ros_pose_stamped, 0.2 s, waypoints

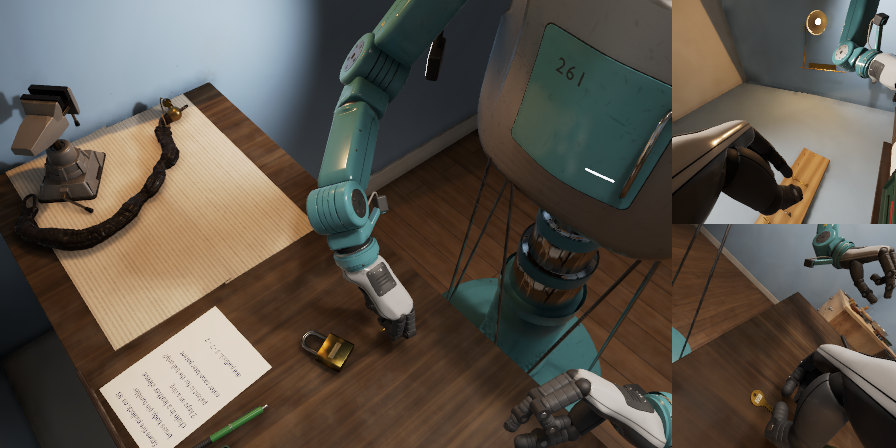R 402 -57 18, 0 0 -100, 1 100 0, 3, tips 18 34 105, 19 60 106, 6 43 73. L 449 197 185, 86 -33 -38, -15 55 -82, 5, tips 15 -32 125, 16 -61 125, 6 -44 74. Camera 743 241 808, -40 -50 -77, -78 63 0
right_pose: {position: {x: 0.4024, y: -0.0572, z: 0.0177}, orientation: {x: 0.003, y: 1.000, z: -0.001, w: 0.002}}
right_gripper: {position: 0.0029}
right_thumb: {thumb_x: 0.0179, thumb_y: 0.0336, thumb_z: 0.1050}
right_index: {index_x: 0.0185, index_y: 0.0596, index_z: 0.1063}
right_middle: {middle_x: 0.0062, middle_y: 0.0435, middle_z: 0.0735}
left_pose: {position: {x: 0.4487, y: 0.1968, z: 0.1851}, orientation: {x: -0.296, y: 0.777, z: -0.369, w: 0.415}}
left_gripper: {position: 0.0048}
left_thumb: {thumb_x: 0.0149, thumb_y: -0.0324, thumb_z: 0.1246}
left_index: {index_x: 0.0156, index_y: -0.0609, index_z: 0.1253}
left_middle: {middle_x: 0.0063, middle_y: -0.0436, middle_z: 0.0741}

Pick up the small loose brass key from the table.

right_pose: {position: {x: 0.4023, y: -0.0571, z: 0.0182}, orientation: {x: 0.003, y: 1.000, z: -0.001, w: 0.002}}
right_gripper: {position: 0.0035}
right_thumb: {thumb_x: 0.0176, thumb_y: 0.0321, thumb_z: 0.1056}
right_index: {index_x: 0.0180, index_y: 0.0604, index_z: 0.1071}
right_middle: {middle_x: 0.0061, middle_y: 0.0436, middle_z: 0.0740}
left_pose: {position: {x: 0.4488, y: 0.1967, z: 0.1848}, orientation: {x: -0.296, y: 0.777, z: -0.369, w: 0.415}}
left_gripper: {position: 0.0052}
left_thumb: {thumb_x: 0.0157, thumb_y: -0.0327, thumb_z: 0.1249}
left_index: {index_x: 0.0150, index_y: -0.0613, index_z: 0.1256}
left_middle: {middle_x: 0.0063, middle_y: -0.0435, middle_z: 0.0741}
